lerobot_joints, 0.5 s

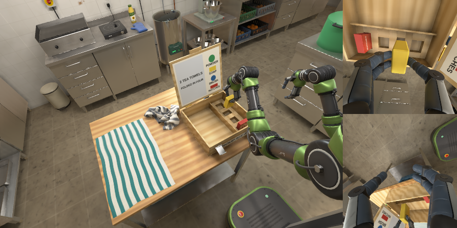R joints 9 -1 134 -9 -82 -165, 494 -304 206, 21 0 -98, -88 44 -19, 55, tips 0 -37 146, 12 36 147, -12 36 147. L joints -26 31 86 -18 -82 -156, 645 -20 184, -1 1 -100, 100 2 0, 27, tips 0 22 145, 12 -23 146, -12 -23 147. Torso joints 692. Base. Camera 115 576 952, 61 -22 -76, -45 -88 -11
{"right_j1.pos": 9.5, "right_j2.pos": -1.3, "right_j3.pos": 134.0, "right_j4.pos": -9.1, "right_j5.pos": -82.2, "right_j6.pos": -164.7, "right_grip.pos": 44, "right_thumb_x.pos": 0.0, "right_thumb_y.pos": -36.6, "right_thumb_z.pos": 145.6, "right_index_x.pos": 11.5, "right_index_y.pos": 35.7, "right_index_z.pos": 146.9, "right_middle_x.pos": -11.5, "right_middle_y.pos": 35.7, "right_middle_z.pos": 146.9, "left_j1.pos": -26.3, "left_j2.pos": 31.5, "left_j3.pos": 86.1, "left_j4.pos": -17.9, "left_j5.pos": -81.7, "left_j6.pos": -155.7, "left_grip.pos": 22, "left_thumb_x.pos": 0.0, "left_thumb_y.pos": 21.5, "left_thumb_z.pos": 145.1, "left_index_x.pos": 11.5, "left_index_y.pos": -22.5, "left_index_z.pos": 146.5, "left_middle_x.pos": -11.5, "left_middle_y.pos": -23.0, "left_middle_z.pos": 146.6, "t1.pos": 692.0, "forward.pos": 0.0, "left.pos": 0.0, "turn_left.pos": 0.0}

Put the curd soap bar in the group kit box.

{"right_j1.pos": 9.5, "right_j2.pos": -1.3, "right_j3.pos": 134.0, "right_j4.pos": -9.0, "right_j5.pos": -82.2, "right_j6.pos": -164.7, "right_grip.pos": 44, "right_thumb_x.pos": 0.0, "right_thumb_y.pos": -36.9, "right_thumb_z.pos": 145.6, "right_index_x.pos": 11.5, "right_index_y.pos": 36.2, "right_index_z.pos": 147.1, "right_middle_x.pos": -11.5, "right_middle_y.pos": 36.2, "right_middle_z.pos": 147.1, "left_j1.pos": -26.5, "left_j2.pos": 28.9, "left_j3.pos": 80.5, "left_j4.pos": -17.7, "left_j5.pos": -73.3, "left_j6.pos": -153.6, "left_grip.pos": 10, "left_thumb_x.pos": 0.0, "left_thumb_y.pos": 11.5, "left_thumb_z.pos": 142.1, "left_index_x.pos": 11.5, "left_index_y.pos": -13.0, "left_index_z.pos": 143.8, "left_middle_x.pos": -11.5, "left_middle_y.pos": -14.5, "left_middle_z.pos": 144.4, "t1.pos": 692.0, "forward.pos": 0.0, "left.pos": 0.0, "turn_left.pos": 0.0}
